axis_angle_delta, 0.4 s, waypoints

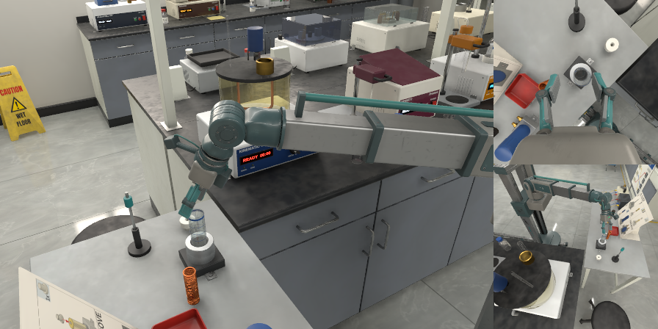R 802 -421 195, 30 -32 -90, -73 -68 0, 57. Base. Camera 1007 270 713, -38 -77 -51, -88 47 -4

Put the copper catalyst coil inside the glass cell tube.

position: 4.8 8.0 -3.2; rotation: 0.09 0.12 0.99 5.9
base: 0.0 0.0 0.0
